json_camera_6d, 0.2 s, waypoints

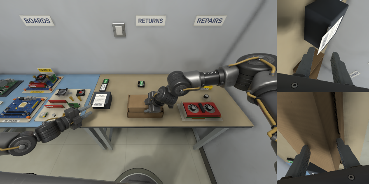R 48 88 648, -38 34 86, 0 93 -37, 52. L -299 109 637, 50 -33 80, 0 -93 -37, 33. Base. Head 4 47. Camera 641, 0 -68 -73
{"right": {"position": [0.048, 0.088, 0.648], "rotation": [0.926, 0.141, 0.349, -0.003, 0.930, -0.367], "gripper": 0.052}, "left": {"position": [-0.299, 0.109, 0.637], "rotation": [-0.866, -0.183, 0.465, -0.004, -0.928, -0.373], "gripper": 0.033}, "base": [0.000, 0.000, 0.000], "head": [0.070, 0.821]}

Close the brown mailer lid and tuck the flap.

{"right": {"position": [0.048, 0.096, 0.649], "rotation": [0.927, 0.198, 0.320, -0.003, 0.854, -0.519], "gripper": 0.051}, "left": {"position": [-0.299, 0.109, 0.636], "rotation": [-0.866, -0.182, 0.465, -0.005, -0.928, -0.373], "gripper": 0.033}, "base": [0.000, 0.000, 0.001], "head": [0.068, 0.822]}
